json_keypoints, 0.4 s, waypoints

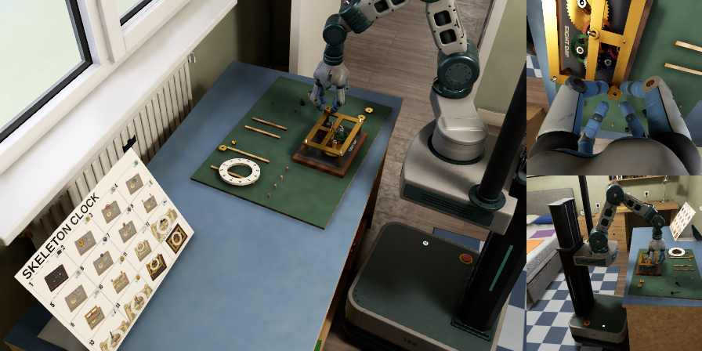R 488 -55 116, 0 0 -100, 87 -50 0, 35, tips 0 -27 158, 27 0 157, 0 27 157, -27 0 157. Base. Camera -13 1253 1139, 35 -62 -70, -87 -49 0
{"arm": {"points": [488.1, -54.7, 235.6, 464.1, -41.1, 115.6, 511.6, -68.2, 115.5], "thumb": [0.0, -26.6, 157.7], "index": [26.9, 0.0, 157.4], "middle": [0.0, 27.0, 157.5], "ring": [-26.8, 0.0, 157.3]}, "base": [0.0, 0.0, 0.000]}

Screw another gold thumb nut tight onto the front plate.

{"arm": {"points": [483.9, -64.0, 255.9, 457.8, -54.9, 136.0, 509.1, -72.9, 135.8], "thumb": [0.0, -26.6, 157.8], "index": [26.8, 0.0, 157.8], "middle": [0.0, 27.4, 157.3], "ring": [-27.2, 0.0, 157.8]}}
